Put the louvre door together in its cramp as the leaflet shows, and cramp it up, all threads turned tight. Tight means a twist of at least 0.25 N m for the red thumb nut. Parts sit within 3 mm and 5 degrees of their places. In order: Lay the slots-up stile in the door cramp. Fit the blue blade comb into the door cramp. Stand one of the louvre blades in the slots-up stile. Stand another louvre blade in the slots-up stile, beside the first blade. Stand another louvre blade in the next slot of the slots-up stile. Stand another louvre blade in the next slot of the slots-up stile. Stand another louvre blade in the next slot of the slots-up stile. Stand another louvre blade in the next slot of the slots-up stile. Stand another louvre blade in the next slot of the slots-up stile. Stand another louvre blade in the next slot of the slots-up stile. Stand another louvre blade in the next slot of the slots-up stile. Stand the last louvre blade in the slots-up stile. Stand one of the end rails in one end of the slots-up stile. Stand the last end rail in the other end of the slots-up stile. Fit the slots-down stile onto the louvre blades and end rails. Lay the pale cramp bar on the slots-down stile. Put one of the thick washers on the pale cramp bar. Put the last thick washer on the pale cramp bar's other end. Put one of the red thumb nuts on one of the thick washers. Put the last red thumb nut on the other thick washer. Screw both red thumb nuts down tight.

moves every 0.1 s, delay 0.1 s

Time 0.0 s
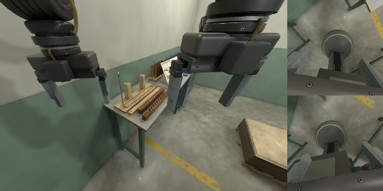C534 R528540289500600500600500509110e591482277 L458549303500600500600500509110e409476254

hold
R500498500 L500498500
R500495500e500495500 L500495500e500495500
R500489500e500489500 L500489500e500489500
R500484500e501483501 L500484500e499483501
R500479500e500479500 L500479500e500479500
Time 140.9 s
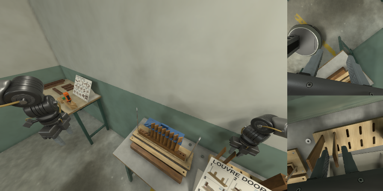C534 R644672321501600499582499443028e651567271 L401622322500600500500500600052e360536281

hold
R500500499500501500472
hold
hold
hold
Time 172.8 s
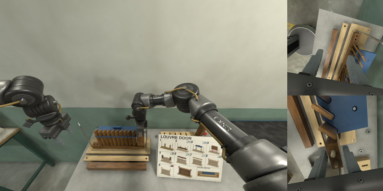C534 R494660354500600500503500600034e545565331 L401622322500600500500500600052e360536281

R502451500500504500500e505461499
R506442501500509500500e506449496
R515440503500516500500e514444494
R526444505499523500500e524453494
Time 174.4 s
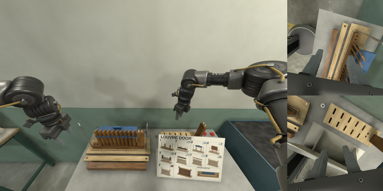C534 R563632363500600500580500560034e603542321 L401622322500600500500500600052e360536281

R569515509500523499500
R569515509500523499500
R569516509501523499500
R569518509501523500500
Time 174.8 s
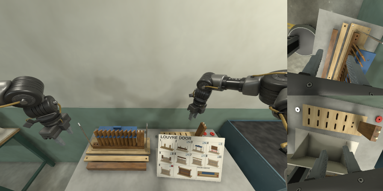C534 R590637366500600500594500533034e615547315 L401622322500600500500500600052e360536281

R566521509500522500500
R559525508500520500500
R544528506500515499500
R523529504501508499500
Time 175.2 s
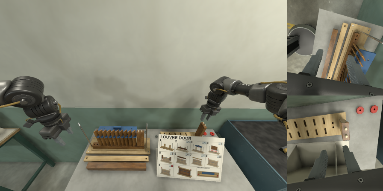C534 R615645369499600500600501504034e621555312 L401622322500600500500500600052e359536281

R507522502
R500512501
hold
hold
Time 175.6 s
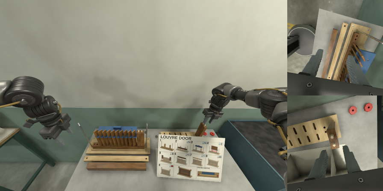C534 R622654370500600500600500497034e621561312 L401622322500600500500500600052e360536281

hold
R500512501
R499526502
R499535501499500500500
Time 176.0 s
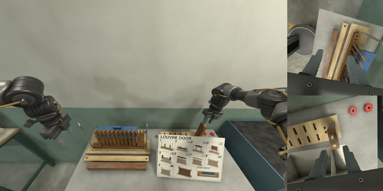C534 R622655370500600501600500497034e621561313 L401622322500600500500500600052e360536281

R499534501
R500528500
R500520500e494510503
R500510500
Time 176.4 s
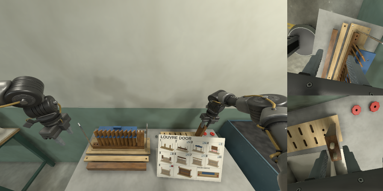C534 R621668370500600499600500497034e617570315 L401622322500600500500500600052e360536281

hold
hold
hold
hold
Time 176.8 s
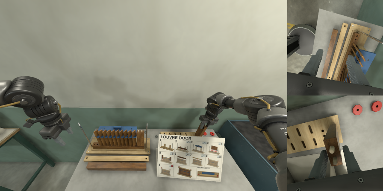C534 R621670370500600500600500497034e616571316 L401622322500600500500500600052e360536281

R500500500500500500466
hold
R500500499
hold
hold
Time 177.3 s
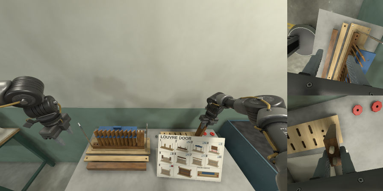C534 R621670370500600500600500498022e616571316 L401622322500600500500500600052e360536281

hold
R500494500
R500484500
R499471499
R495462498500499500500
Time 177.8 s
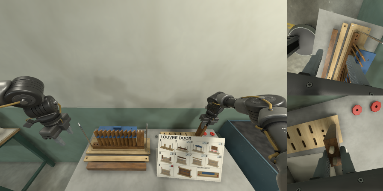C534 R621668370500600500600500497022e617569315 L401622322500600500500500600052e360536281

R487455493500497500500
R477449488500494500500
R468446483500492500500e514464486
R462445480500491500500e510463487
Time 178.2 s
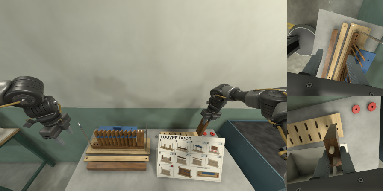C534 R617652368501600500600499501022e622559311 L401622322500600500500500600052e360536281

R459446478500491501500e506466489
R459447478499492501500e500463491
R460448479499493501500e495461493
R461450480499494500500e490458494
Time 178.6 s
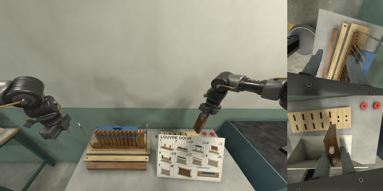C534 R602632361500600501599500513022e625545307 L401622322500600500500500600052e360536281

R465456482500494500500e490463494
R473466485500494500500e491473496
R482479490499495500500e493482497
R492490496e496491499
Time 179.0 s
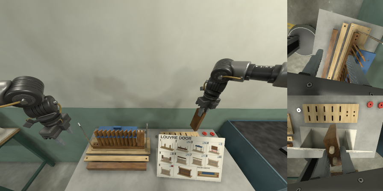C534 R589615354500600501598499521022e622531304 L402622322500600500500500600052e360536281

Re498496500
hold
hold
hold
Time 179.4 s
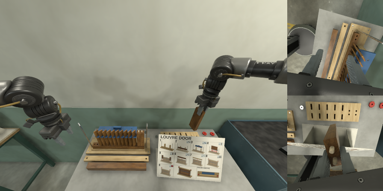C534 R587613353500600500597500523022e620529304 L401622322500600500500500600052e360536281

B500500506
B500500516
B500500528
R497499500 L498500499 B500500539
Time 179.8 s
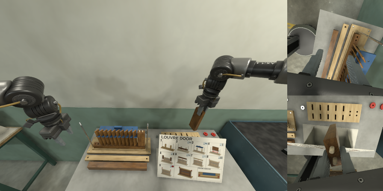C534 R587613353500600500597500523022e620529304 L401622322500600500500500600052e359536281

B500500550
R497499500 B500500560
L497501499 B500500566
R499499500 B500500573
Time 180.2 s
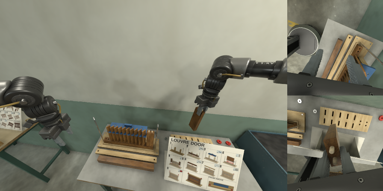C534 R587613353500600500597500523022e620529304 L401622321500600500500500600052e359536281

L499500498 B500500577
R499499500 B500500580
B500500580
B500500581
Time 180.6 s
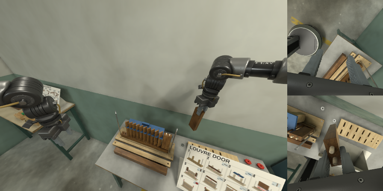C534 R587613353500600499597500523022e620529304 L401623321500600500500500600052e359536280

B500500577
B500500574
B500500568
R501499499 L501499500 B500500560
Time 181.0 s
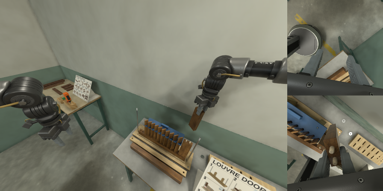C534 R587613353500600500597500523022e620529305 L401623321500600500500500600052e360536280

B500500551
R502499499 B500500541
R502500499 L502500500 B500500530
R502500499501500501500 B500500519
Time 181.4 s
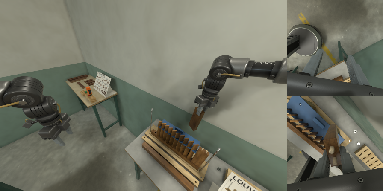C534 R587612353501600500597500523022e620529306 L401623321500600500500500600052e359536279

R502500499
L502499501
R502499499500500500500
hold
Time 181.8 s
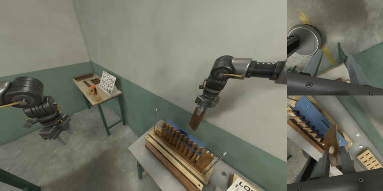C534 R587613353500600500597500523022e621529304 L401623322500600500500500600052e360536281

hold
hold
R486496500500497500500
R472494500500493500500
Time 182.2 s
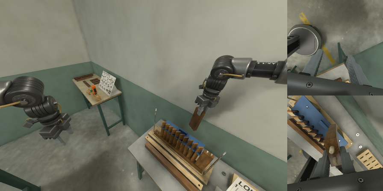C534 R587612353500600500597500523022e621529304 L401622322500600500500500600052e360536281

R454490500500487500500
R441489501500484500500
R432489502500483500500e455486522
R429493502500483500500e449488523
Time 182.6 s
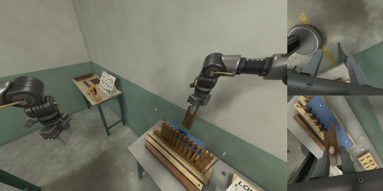C534 R572609354500600500593500536022e612526309 L401622322500600500500500600052e359536281

R431504505500485500500e447495523
R435516508500488500500
R444532513500491500500
R452544518500494501500
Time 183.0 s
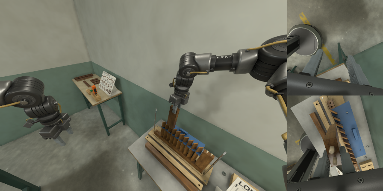C534 R546610356501600500584500554022e592524319 L402623322500600500500500600052e360536281

R460553522500495501500
R466556525500495500500e454539520
R476557528501495500500e458540516
R486556531501495500500e463541512
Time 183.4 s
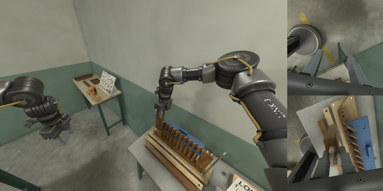C534 R529629364500600499579500561022e574537328 L401622322500600500500500600052e360536281

R503547531501495500500
R517536530501496500500
R527524526501497500500e503527504
R529517520501498500500e506521502
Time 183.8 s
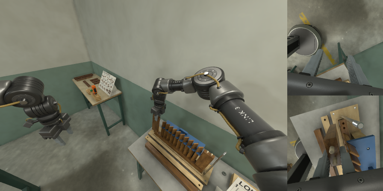C534 R528647375501600499575500566022e564551332 L402622322500600500500500600052e360536281

R522513512
R512512505
R503506501
hold
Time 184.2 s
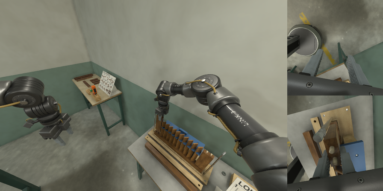C534 R535654381501600500574500568022e564558333 L401622322500600500500500600052e359536281

hold
hold
hold
R500506500
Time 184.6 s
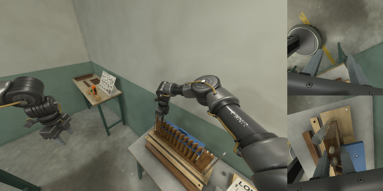C534 R536654381501600500574499568022e565558333 L401623322500600500500500600052e360536281

R500511499500499500500
R499514498
R500511499e501513501
R500509499
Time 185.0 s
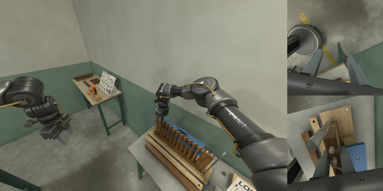C534 R535658381501600500573500568022e564561333 L401623322500600500500500600052e360536281

R501509500
R501510499
R501510499
R501506499
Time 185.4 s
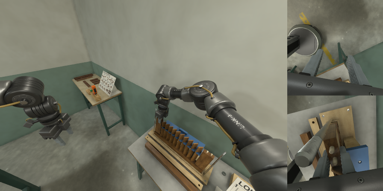C534 R535662381500600500573500568022e565565333 L401622322500600500500500600052e360536281

hold
hold
R501501499500500500522
hold
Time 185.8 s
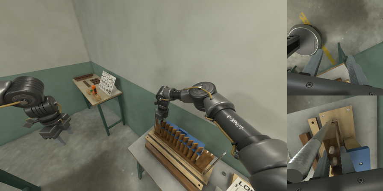C534 R535663381500600500573500568022e565566333 L401622322500600500500500600052e360536281

hold
hold
hold
hold
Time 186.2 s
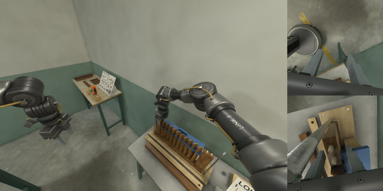C534 R535663380500600500573500568044e565566333 L401622322500600500500500600052e360536281

R500498500
R500488500
R500477500
R501469498
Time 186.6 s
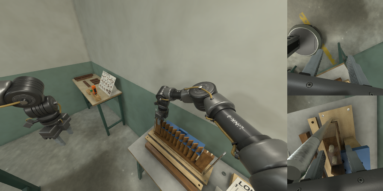C534 R536662380500600500573500568044e565565333 L401622322500600500500500600052e360536281

R503467493
R507468481
R511471467e537472494
R512483450e543479492
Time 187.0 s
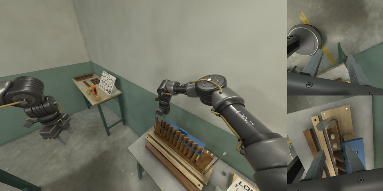C534 R537650378500600500573499568044e571556332 L402623322500600500500500600052e360536281

R511495438
R509507432
R506512431
R504517431e520510495
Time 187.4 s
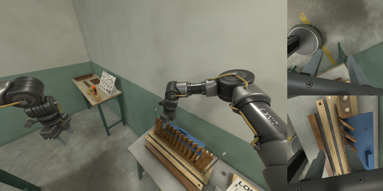C534 R540647357500600501573499568044e587551329 L401623322500600500500500600052e360536281

R503519434e512510497
R504524438e506516499
R503528447499501500500e504523501
R502528467
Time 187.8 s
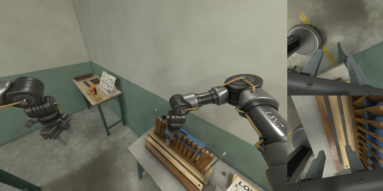C534 R541654331501600501573499568044e594556327 L401623322500600500500500600052e360536281

R501526485
R501517496
hold
hold
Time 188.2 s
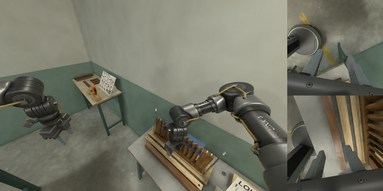C534 R542663323501600500574499567044e593564328 L401622322500600500500500600052e360536281

hold
hold
hold
R499500501
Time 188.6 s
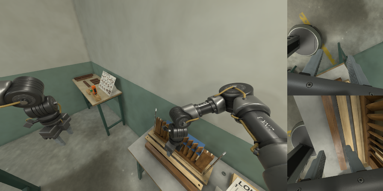C534 R542664323501600500574499568044e594564328 L401622322500600500500500600052e360536281

hold
hold
hold
R500512500
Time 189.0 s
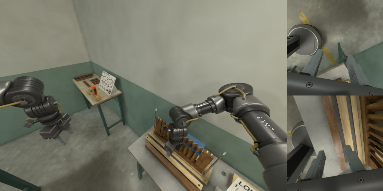C534 R541664323501600500574499568044e593564328 L401623322500600500500500600052e360536281

R500525500
R500542500
R500551500
R500558499e493541497
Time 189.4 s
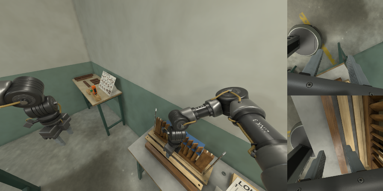C534 R541672323501600500574500568044e592571328 L401622322500600500500500600052e360536281

R500559499
R500556500
R500553499
R501544500
